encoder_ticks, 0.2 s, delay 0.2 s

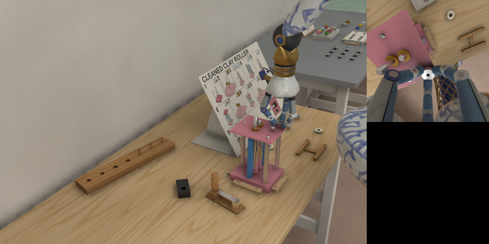R joints -71 23 -30 130 23 32 139, 307 242 197, 0 1 -100, -44 -90 -1, 19, tips 0 -17 145, 16 9 145, -15 8 145. Torso joints 586. Base. Camera -532 914 785, 80 -35 -48, -42 -91 -5
1244,2307,1706,3524,2306,2412,3634,19,0,-17,145,16,9,145,-15,8,145,586,0,0,2048

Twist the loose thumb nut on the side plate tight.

1256,2307,1716,3521,2300,2418,3604,7,0,-18,144,17,9,145,-16,9,146,586,0,0,2048
